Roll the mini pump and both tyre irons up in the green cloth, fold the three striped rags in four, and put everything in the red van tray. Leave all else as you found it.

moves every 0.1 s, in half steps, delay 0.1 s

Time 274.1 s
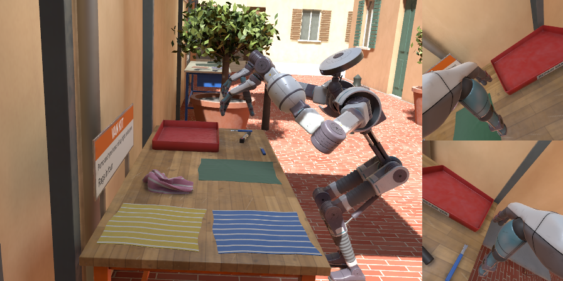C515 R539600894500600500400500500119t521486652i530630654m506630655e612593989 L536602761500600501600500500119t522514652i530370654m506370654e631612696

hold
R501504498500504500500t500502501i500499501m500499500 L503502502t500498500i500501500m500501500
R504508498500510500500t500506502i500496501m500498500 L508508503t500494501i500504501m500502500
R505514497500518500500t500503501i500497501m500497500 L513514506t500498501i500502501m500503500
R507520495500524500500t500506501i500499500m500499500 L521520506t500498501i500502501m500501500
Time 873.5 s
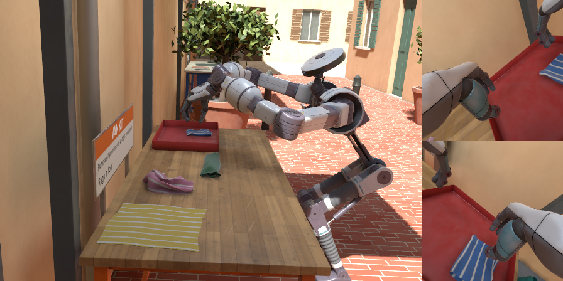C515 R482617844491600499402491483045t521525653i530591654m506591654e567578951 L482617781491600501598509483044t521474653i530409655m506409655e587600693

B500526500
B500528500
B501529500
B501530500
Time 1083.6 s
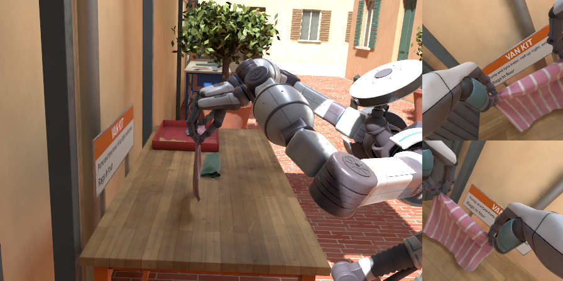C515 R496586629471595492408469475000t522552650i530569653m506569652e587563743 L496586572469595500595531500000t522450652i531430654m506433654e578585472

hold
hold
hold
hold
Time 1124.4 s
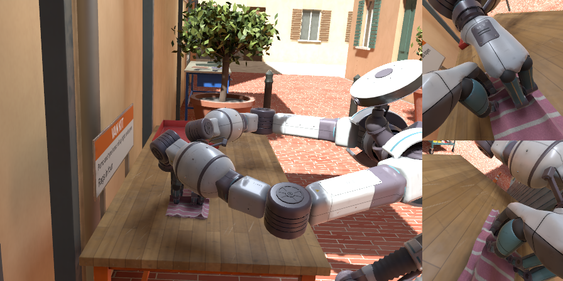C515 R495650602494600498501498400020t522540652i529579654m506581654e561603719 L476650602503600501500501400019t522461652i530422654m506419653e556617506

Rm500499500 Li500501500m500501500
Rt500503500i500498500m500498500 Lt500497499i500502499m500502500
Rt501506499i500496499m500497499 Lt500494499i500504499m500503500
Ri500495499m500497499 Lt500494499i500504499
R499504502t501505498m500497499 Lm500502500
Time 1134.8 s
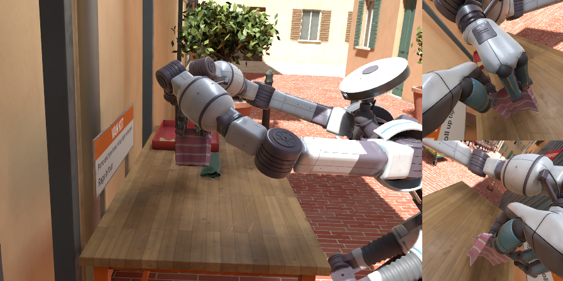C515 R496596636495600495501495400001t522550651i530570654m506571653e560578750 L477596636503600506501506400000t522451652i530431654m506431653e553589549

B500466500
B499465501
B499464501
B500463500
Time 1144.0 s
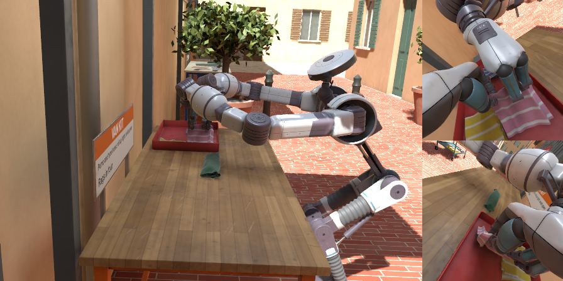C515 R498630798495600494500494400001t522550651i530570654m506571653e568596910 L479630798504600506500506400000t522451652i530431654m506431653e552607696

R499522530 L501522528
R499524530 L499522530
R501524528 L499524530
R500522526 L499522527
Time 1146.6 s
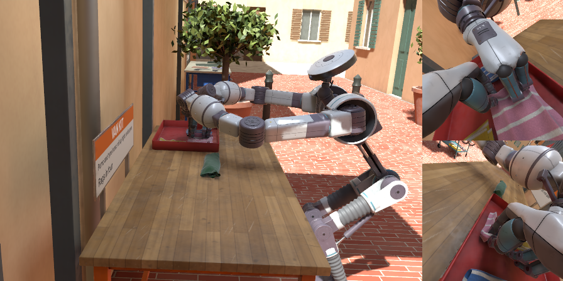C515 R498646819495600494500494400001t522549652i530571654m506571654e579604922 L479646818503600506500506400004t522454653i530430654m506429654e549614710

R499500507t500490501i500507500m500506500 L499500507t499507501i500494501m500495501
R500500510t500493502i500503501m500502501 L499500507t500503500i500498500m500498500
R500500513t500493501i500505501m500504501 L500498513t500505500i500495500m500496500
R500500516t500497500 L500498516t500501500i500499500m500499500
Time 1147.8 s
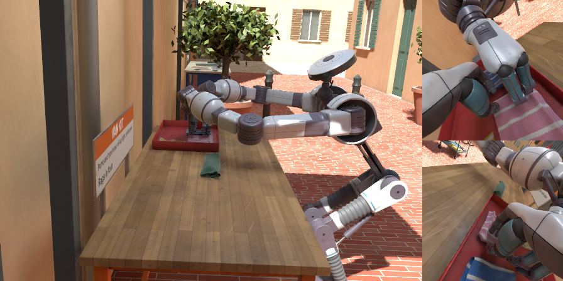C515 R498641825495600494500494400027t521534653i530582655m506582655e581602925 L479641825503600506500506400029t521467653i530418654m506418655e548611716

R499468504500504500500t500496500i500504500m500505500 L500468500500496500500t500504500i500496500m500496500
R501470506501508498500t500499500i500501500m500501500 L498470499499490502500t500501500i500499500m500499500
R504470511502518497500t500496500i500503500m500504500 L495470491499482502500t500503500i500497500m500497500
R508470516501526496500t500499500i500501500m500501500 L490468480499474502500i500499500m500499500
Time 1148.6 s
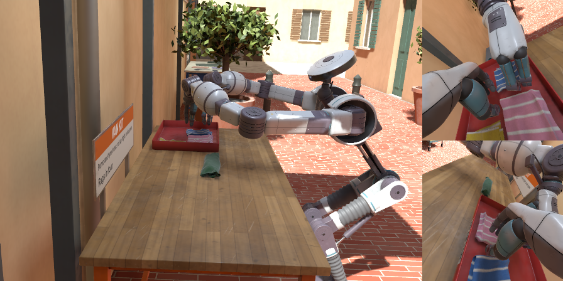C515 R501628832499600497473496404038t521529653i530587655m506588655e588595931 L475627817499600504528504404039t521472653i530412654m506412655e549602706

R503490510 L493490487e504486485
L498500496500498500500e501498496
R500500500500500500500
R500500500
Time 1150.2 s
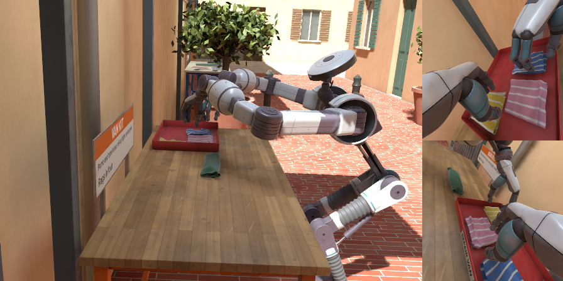C515 R504623827491599492429488431053t521521653i530595655m506595655e597590938 L480621789493600506573509432053t521479653i530405655m506405655e562595673

R507498488498530503500t500499500i500501500m500500499 L521498448503470502500t500501500i500499500m500499500
R507498485498530503500t500496500i500504500m500503500 L525500449502470504500t500504500i500496500m500496500
R507496485499530504500t500499500i500501500m500501500 L530500449502470504500t500501500i500499500m500499500e532490456
R507496485499530504500t500496500i500504500m500504500 L532500449501470506500t500504500i500496500m500496500e534492453
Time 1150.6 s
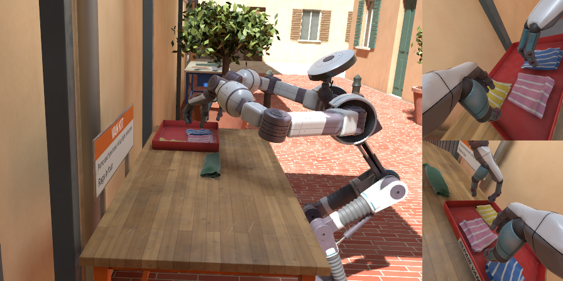C515 R505622824487599493415485449059t521519653i530598655m506597655e597588937 L486621778489599506586513451059t521482653i530402655m506402655e569595662

R508496483498530506500t500499500i500501500m500501500 L534498450501472506500t500501500i500499500m500499500e532492459
R508500483499530504500t500496500i500504500m500504500 L538502451501472506500t500504500i500496500m500496500
R505496484499528504500t501499500i500501500m500501500 L540498453502470507500t500501500i500499500m500499500
R506500482499528504500t501496500i500504500m500504500 L546502452501470506500t500504500i500496500m500496500
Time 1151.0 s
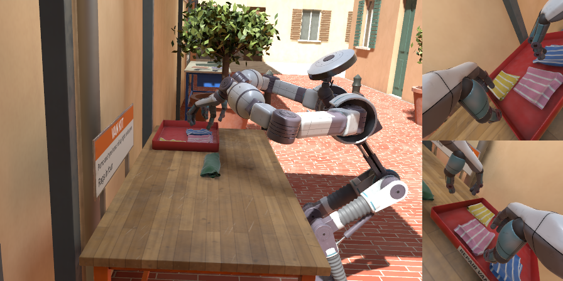C515 R506622821482598494406481470065t521516653i530601655m506601655e593587934 L494621767482598505594518472065t521485653i530399655m506399655e577595653

R506498482501530506500t500499500i500501500m500501500 L547500453501472506500t500501500i500499500m500499500
R506498482501530506500t500495500i500504500m500504500e467484471 L551498454501472506500t500505500i500496500m500496500
R506500482499528504500t500498500i500501500m500501500e471484469 L550500456501472506500t500502500i500499500m500499500e527494473
R504500485499524504500t500496500i500504500m500504500e473488473 L541500464500476503500t500504500i500496500m500496500e520490480
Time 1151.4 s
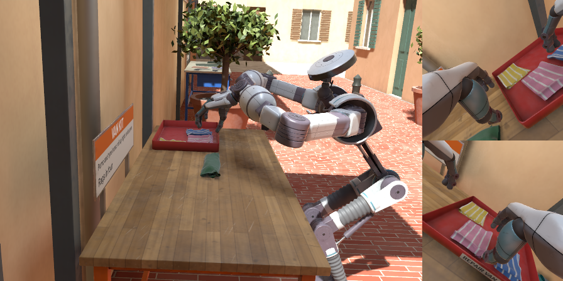C515 R508621817477597498403477492071t521512653i530604655m506604655e587584929 L504621756477597502597524493072t521488653i530396655m506396655e583595646

R503498490500516503500t500496500i500504500m500505500 L529498477499484502500t501504500i500496500m500496500e512488491
R501500496502508501500t500496500m500504500 L516502490498492499500e504494498
hold
Lt500501500
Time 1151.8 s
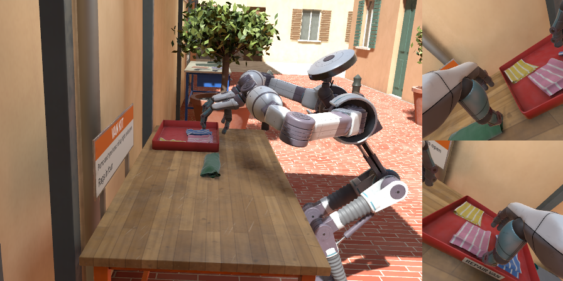C515 R508621816475597500403475499079t521508653i530608655m506608655e584583926 L508621753476597500597524501079t522492653i530392655m505392655e585594644

hold
L500500500500500500500
B500502500
B500505500
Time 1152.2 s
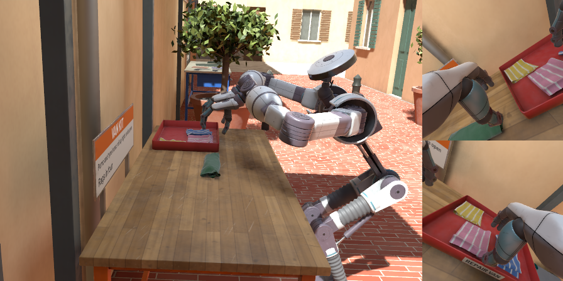C515 R508621816476597500403476499079t521508653i530608655m506608655e584583926 L508621753476597500597524501080t522492653i530392655m505392655e585594644

B500510500
B500514500
B500518500
B501521500
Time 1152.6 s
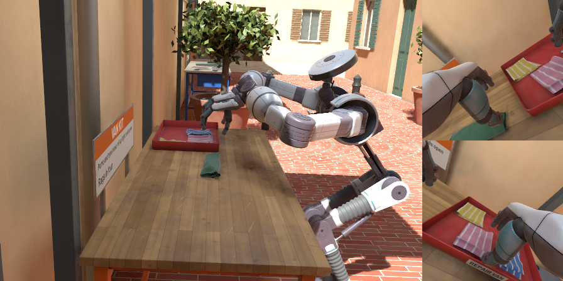C515 R508621810476597500403476499079t521508653i530608655m506608655e584583920 L508621747476597500597524501080t522492653i530392655m505392655e585594639

B501524500
B500527500
B500530500
B501533500
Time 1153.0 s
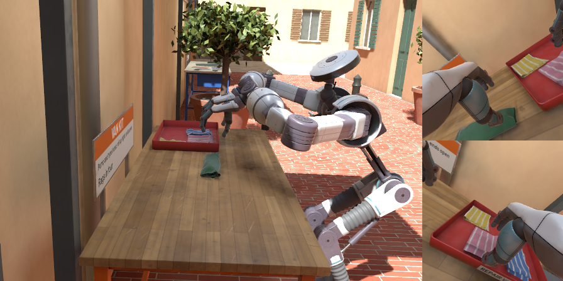C515 R508621798476597500403476499079t521508653i530608655m506608655e584583908 L508621735476597500597524501080t522492653i530392655m505392655e585594627

R501500498 B501535501
B500536501
B500537500
B501537500
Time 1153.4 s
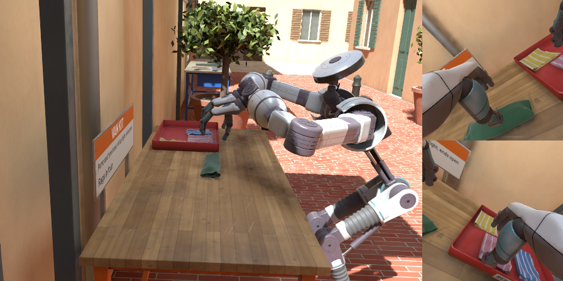C515 R508621782476597500403476499079t521508653i530608655m506608655e584583893 L508621719476597500597524501080t521492653i530392655m505392655e586594611

B501537500
B501538500
B500538500
B500536500
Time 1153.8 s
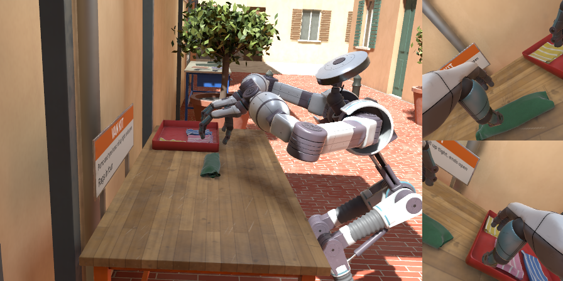C515 R508621766476597500403476499079t521508653i530608655m506608655e584583876 L508621702476597500597524501080t522492653i530392655m505392655e586594594

B501534500
B501533500
B500531501
B500528501
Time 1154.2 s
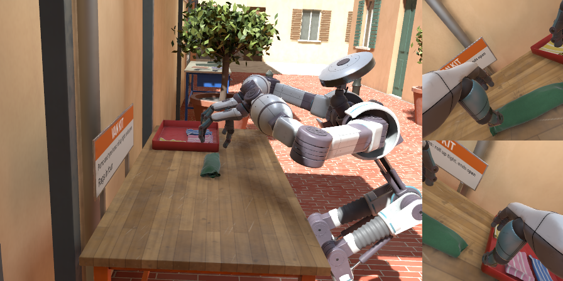C515 R508621751476597500403476499079t521508653i530608655m506608655e584583861 L508621688476597500597524501080t521492653i530392655m505392655e586594580

B501525500
B501522500
B500518500
B500514500
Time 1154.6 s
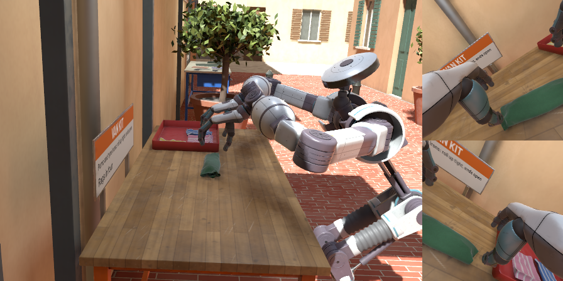C515 R508621741476597500403476499079t521508653i530608655m506608655e584583851 L508621678476597500597524501080t521492653i530392655m505392655e586594570

B500511500
B500507500
hold
hold
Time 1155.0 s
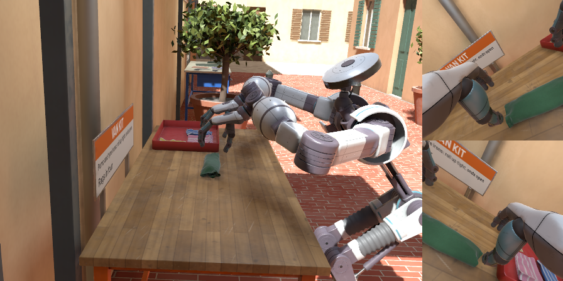C515 R508621737476597500403476499079t521508653i530608655m506608655e584583848 L509621674476597500597524501080t521492653i530392655m505392655e586594566

hold
R499516502499500494500 L498516503499500494500t500501500i499499500m500499500
R500536500500500490500 L492536504500500490500
R497556500500500484500 L487558507500500484500t500503500i500497500m500497500
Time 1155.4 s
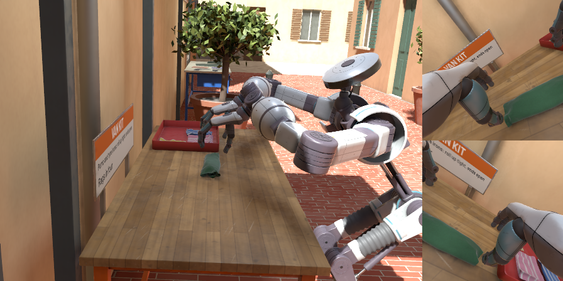C515 R508625738479598500402479499079t521508653i530608655m506608655e583585848 L508625675480598500598520501081t521493653i530391655m505391655e585595568

R496566502500500480500e491516493 L485568509500500480500t500501500i500499500m500498500e483518515
R498564503500502477500e489510491 L487564507500500477500t500504500i500496500m500496500
R499552502500502480500 L491550505500502480500i500497500
R499542502500500487500 L496540502501502488500
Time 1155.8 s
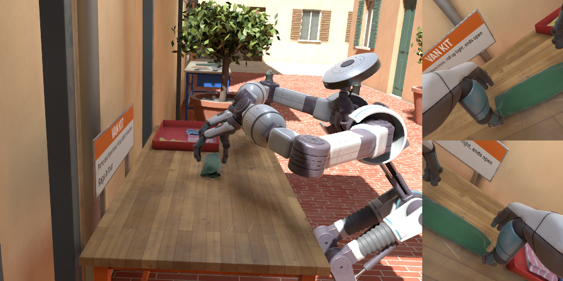C515 R508638738495600500400495500079t521508653i530608655m506608655e581588846 L506638677495600500600505500088t521496653i530387655m505387655e581599571

R500536500 L500538500501500496500
R500532500 L500534500
R500530500500500500500 L500530500498500499500
R500528500500500497500 L500528500
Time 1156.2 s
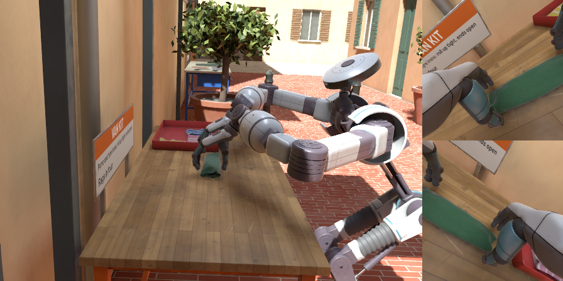C515 R508646738497600500400497499079t521508653i530608655m506608655e580592846 L506646677498600500600502500090t521497653i530387655m505387655e581603571

R500524500 L499524502
R500518500 L500518500501500498500
R500512500e500498500 L502514501
R500506500501500498500 L500508500
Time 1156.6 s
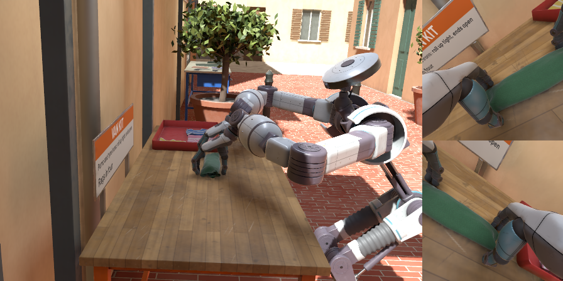C515 R508650738498600500400498499079t521508653i530608655m506608655e580593846 L506650677499600500600501500090t521497653i530387655m505387655e581605571

R500502500 L500504500e500494500
R498502499
hold
R500500500
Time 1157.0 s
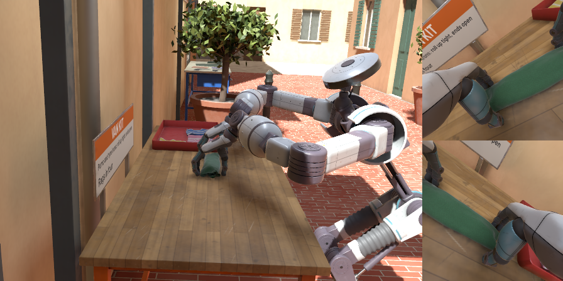C515 R508650738499600500400499499079t521508653i530608655m506608655e580593846 L506651677499600500600501500090t521497653i530387655m505387655e581604571

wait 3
R500500497498506499500t500501500i500501500 Lt500499500
R498500496498512499500t500505500i500498500m500498500 Lt500495500i500502500m500501499
R498500493500514500500t500502500i499500500 Lt500498500i500501500m500501500
R498500493502512501500i500501500m500499500 L498500499
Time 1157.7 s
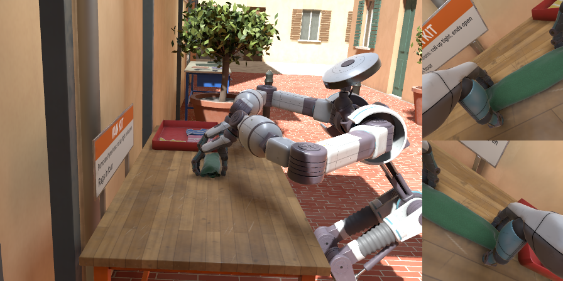C515 R508650737499600500400499506076t521511653i530607655m506607655e578593844 L506651677499600500600501500086t522494653i530388655m505388654e581604571

R500500497502508501500t500506500i500497500m500498500 Lt500494500i500504500m500503500
Rt501511500i500493500m500496500 Lt500499500i500501500m500501500
Rt500499500i500499500m500499500 Lt500498500i500501500m500501500
Ri500501500 Lt500502500i500501500m500501500
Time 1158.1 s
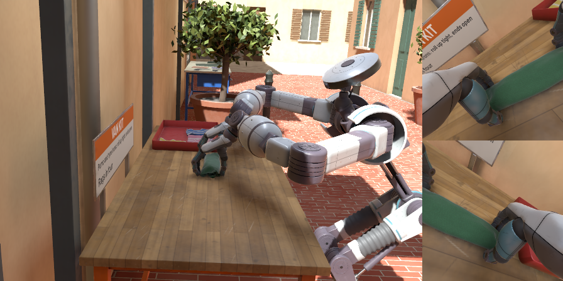C515 R508650737499600500401499510066t522517653i530603655m506604655e577593843 L506651677499600500600501500082t522492653i530390655m505389655e581604571

Rt499493500 Li500501500
Rt500497500
Rt500499500
R500502497
hold
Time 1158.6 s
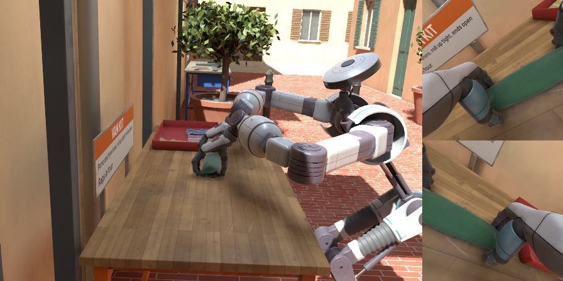C515 R508650737499600500401499510074t521511653i530605655m506605655e577593842 L506651677499600500600501500082t521493653i530391655m505390655e581604571

R500502500
Rt501500500
hold
Rt500503500i500498500m500498500 Lt500498500i500503500m500503500
Ri500499500m500499500 Lt500496500i500502500m500501500
Rt501509500i500496500m500497500 Lt500499500i500501500m500501500
Rt501515499i500492499m500495499 Lt500498500i500501500m500501500
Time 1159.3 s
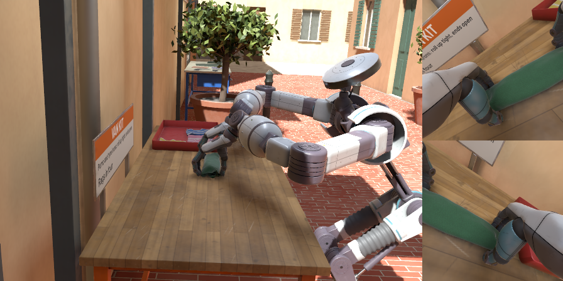C515 R508650737499600500400499510070t521513653i530603655m506604655e577593842 L506651677499600500600501500078t522490653i530393655m506392655e581604571

Rt501517499i500490499m500494499 Lt500494500i500505500m500503500
Rt501514498i500491499m500493499 L498502499t500497500i500503500
Rt500505500i500496500m500494500 Lt500498500m500501500
Rt499495501i500501501m500497501 Lt500493500i500505500m500503500
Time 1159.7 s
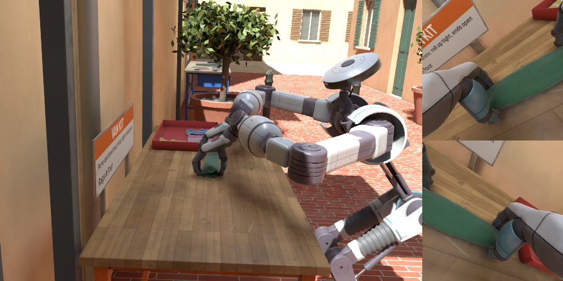C515 R508651737499600500401499510044t522529652i530592654m506595654e577593842 L506651677499600500600501500072t522487653i530396655m506394655e581604571

Rm500498501 L500500500t500488499i500508499m500505499
Lt500488499i500508499m500506499
Rt500494500i500501500m500501500 Lt500487498i500509499m500507499
R500502500t500493500i500502500m500504500 Lt500494499i500505500m500506500
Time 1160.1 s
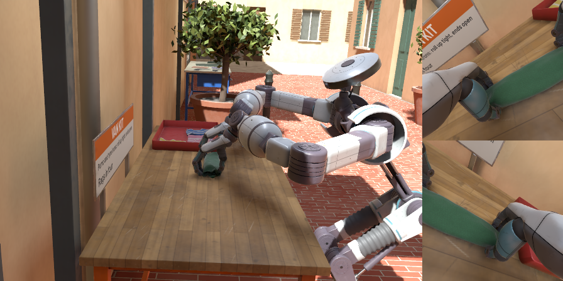C515 R508650737499600500401499510049t522524653i530595655m506594654e577593842 L506651677499600500600501500050t522473652i530406654m506401654e581604571

Ri500503500 Lt500498500
Rt500495501 Lt500501501m500503501
Ri500502500 Lt500502501
Rt500502500i500498500m500499500 Lt500502500
R500502500t500506499i500495499m500498499 Lt500505501i500498501m500499500
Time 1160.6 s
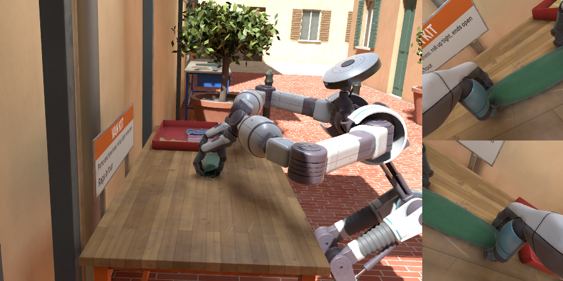C515 R508650737499600500401499510058t522519653i530598655m506597655e577593842 L506651677499600500600501500045t522472653i529408654m506406654e581604571

Rt500510499i500493499m500497499 Lt500508501i500495501m500497500
Rt499500500i499500500m500499500 Lt500508501i500495501m500496500
Rt500496501i500502501 Lt500506500
Lt500504500i500498500m500499500
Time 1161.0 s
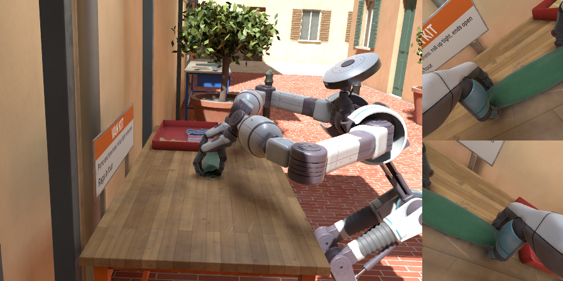C515 R508650737499600500401499510049t521525653i529593654m506595654e577593842 L506651677499600500600501500057t522480653i530403655m506403654e581604571

Rt500495500
Rt500496500 Lt500501500
Rt500501500i500498499m500497500 Lt500497500i500503500m500503500
Rt500506500i500496499m500499500 Lt500493499i500504499m500502499
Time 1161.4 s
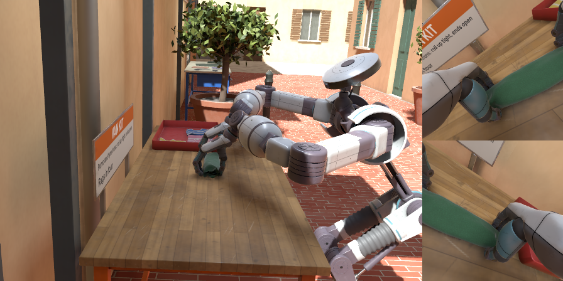C515 R508650737499600500401499510054t521520653i530595655m506595654e577593842 L506651677499600500600501500060t521482653i530402655m506402654e581604571

Rt501511499i500493499m500498500 Lt501487499i500508499m500503500
Rt501515498i500491499m500497499 Lt501484498i500510499m500505499
Rm500496499 Lt501486498i500509499m500506499
Rt500511498i500493499m500495499 Lt500491498i500507499m500506499
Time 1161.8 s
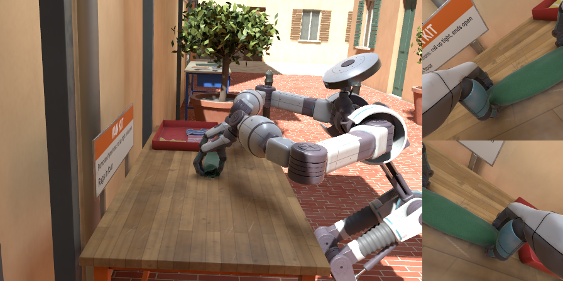C515 R508650737499600500400499510036t522533652i530586654m506592654e577593842 L506651677499600500600501500037t522467652i529412654m506407654e581604571

Rt500509498i500493499m500495500 Lt500493499i500506499m500506500
Rt500505499m500496500 Lt499498500i500503500
Rt500505499i500495499m500496500 Lt500495500i500505500m500504500
Rt500503500i500497500m500496500 Lt500497500m500503500
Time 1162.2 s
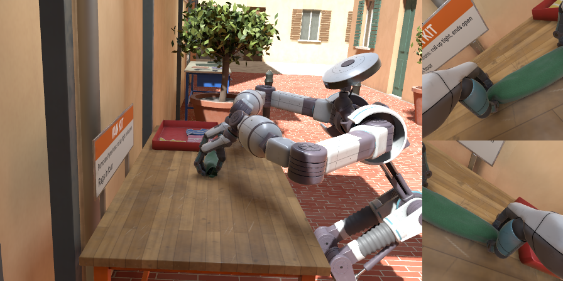C515 R508650737499600500401499510021t522541650i530579653m506586653e577593842 L506651677499600500600501500024t522460651i529419653m506414653e581604571

Rt500500501i500499500m500498500 Lt500500501i500502500
Rt500497501i500501501 Lt499503501m500502500
Rt500496502m500500501 Lt499504501i500499501m500501501
Rt499496501i500502501 Li500498501
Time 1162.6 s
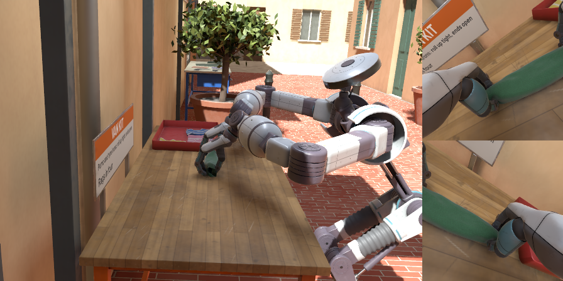C515 R508650737499600500401499510019t522541651i530578653m506583653e577593842 L506651677499600500600501500021t522460652i529421653m506417653e581604571

Rt499496501 Lt500503501
Rm500499500 Lm500501500
Rt500498501
Rt500498501 Lt500501500
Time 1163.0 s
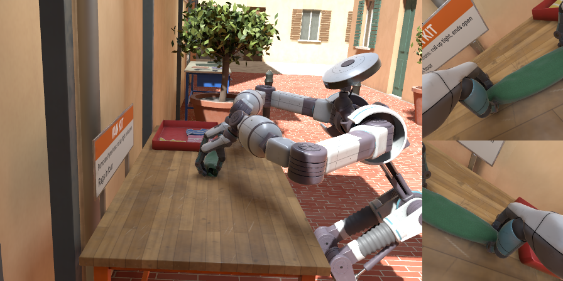C515 R508650737499600500401499510024t521537653i530580654m506583654e577593842 L506651677499600500600501500026t522464653i529419654m506418654e581604571

hold
Li500499500
Rt500497500i500502500 Lt500502500i500498500m500499500
Rt500499500 Li500499500m500500501
Rt500497501i500501501m500499501
Rt500500501i500498501m500497501 Lt500498500i500502500m500503500
Rt500503500i500499500m500499500 Lt500494499i500503499m500502499
Rt501512497i500493498m500496498 Lt501486497i500508498m500505498
Rt501516496i500491497m500495498 Lt502483495i500511497m500506497
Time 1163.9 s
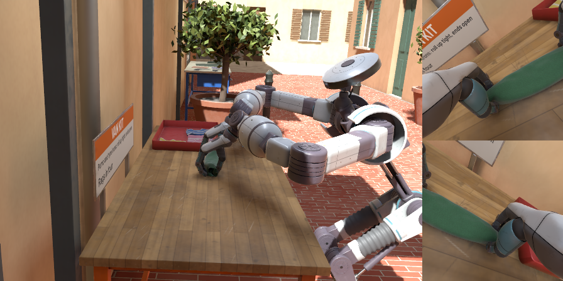C515 R508650737499600500401499510022t521538653i530580654m506581655e577593842 L506651677499600500600501500021t522462652i529420654m506420654e581604571

Rt501514496i500491498m500494499 Lt501485496i500509498
Rm500496499 Lt501490497i500507498m500504499
Rt501509497i500493498m500496499
Lt501493498i500507498m500503500
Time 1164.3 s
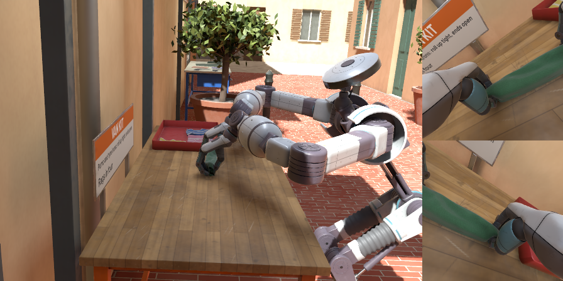C515 R508650737499600500401499510003t522550650i530573653m506575653e577593842 L506651677499600500600501500002t523449649i530427652m506426652e581604571

Rt501507498i500494498 Lt501492498m500503500
Rt501505499i500495499
Rt500503499i500496499m500499500 Lt500494498i500507498
Rt500501500i499497500m500500501 L500502500t500496499i500506499m500501500
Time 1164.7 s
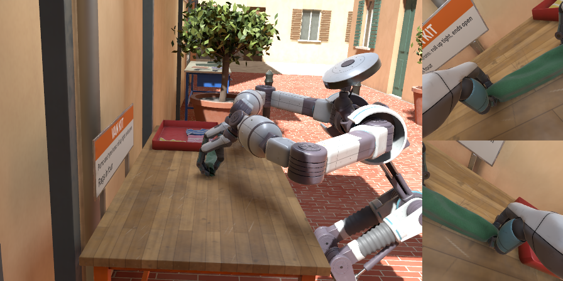C515 R508650737499600500401499510002t522551650i530573653m506573653e577593842 L506651677499600500600501500001t523449650i530427653m506428652e581604571

Rt500500501i499498500 Lt500498500i500505500
Rt500498501i500499500 Lt500500501i500503500m500500501
Rt500498501 Lt500501501
Rt500498501 Lt499502501i500501500
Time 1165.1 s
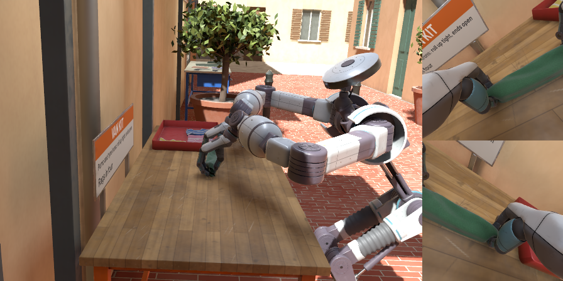C515 R508650737499600500401499510004t522548652i530573654m506573653e577593842 L506651677499600500600501500003t522451651i530428654m506428653e581604571

Rt500498501i500501501 Lt499502501
Rt500498501m500501501 Lt499502501i500500501m500500501
Rt499500500i500499500m500500501 Lt500499500i500501500
Rt501509497i500493498m500496499 Lt501490497i500507498m500504499
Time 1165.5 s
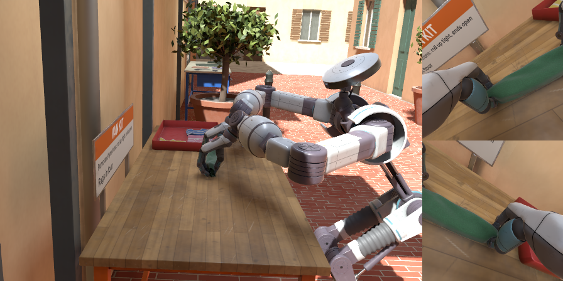C515 R508650737499600500401499510007t522547653i530573654m506574654e577593842 L506651677499600500600501500005t522454652i530428654m506428654e581604571

Rt502518493i500487495m500493497 Lt502481493i499513495m501507497
Rt503522491i499485494m500492497 Lt503478491i499515494m501508496
hold
hold
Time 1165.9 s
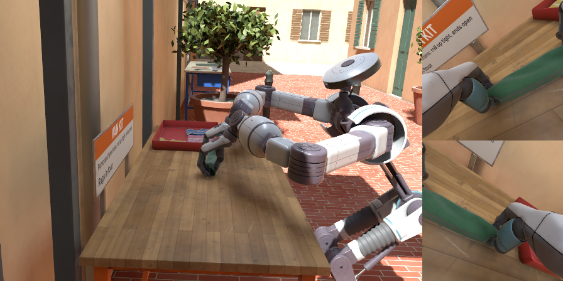C515 R508650737499600500401499510000t522550651i529571654m505569653e577593842 L506651677499600500600501500000t522451652i529429654m506431653e581604571

Rt503521492 Lm500506498
Rt503522491i500485494 Li500516494
Rm501494497 Lt502479491
Lt502478491m500507497
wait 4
L500500500
R500498500 L500498500
R500496500 L500496500
R500494500 L500494500
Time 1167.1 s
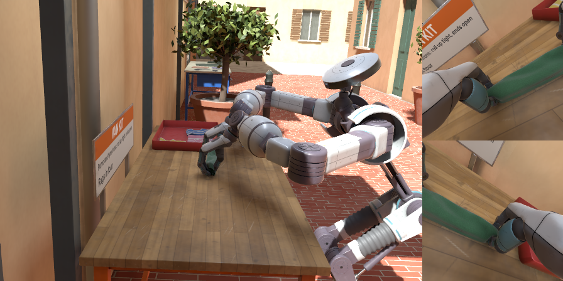C515 R508650737499600500401499510000t522550652i529571654m506569653e577593842 L506650677499600500600501500000t522450652i530429654m505433653e581604571

R500492500 L500492500t502478491
R500490500 L500490500
R500490500 L500488500
R498490499 L500488500i499517493
